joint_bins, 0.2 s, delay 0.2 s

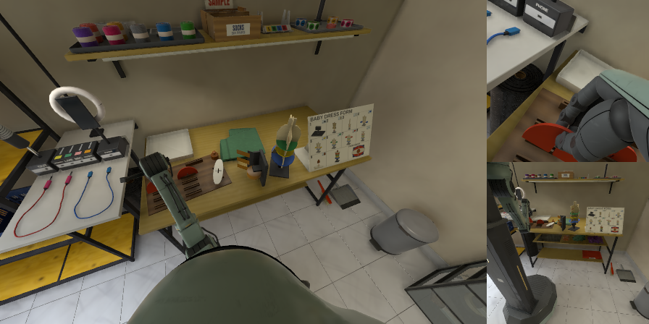R joints -26 25 110 2 -95 16, 617 301 924, -2 20 -98, 97 25 3, 0, tips 20 47 148, 31 65 150, 9 64 150, -14 50 70. Torso joints 564. Base. Head -11 48. Camera 108 -15 1543, 66 -13 -74, -19 -98 0

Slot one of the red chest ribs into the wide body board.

134 129 141 131 120 123 0 128 128 128 128 128 128 128 128 128 128 130 127 128 128 128 128 128 128
